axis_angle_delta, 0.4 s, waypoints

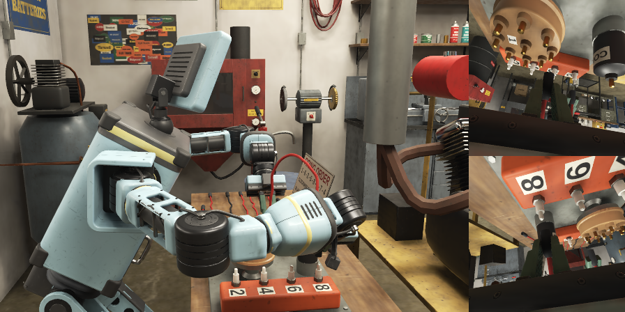R 526 -295 955, -1 71 -70, -100 -1 0, 15. L 426 -141 982, 0 -71 -70, 100 1 -1, 14. Base. Camera 230 -1249 1407, 9 97 -22, 100 -9 -1

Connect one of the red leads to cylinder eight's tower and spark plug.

right position: 0.1 0.0 -2.3; rotation: -0.18 0.96 -0.20 0.1; gripper: 0.0
left position: -0.1 0.1 -2.4; gripper: 0.0
base: 0.0 0.0 0.0
